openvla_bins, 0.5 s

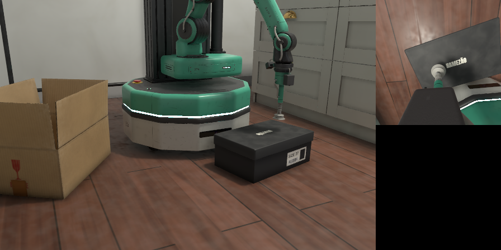R 335 -24 1271, -1 96 27, -92 10 -39, 40. Camera 508, 0 -96 -29

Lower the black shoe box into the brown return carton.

91 139 110 132 192 106 255
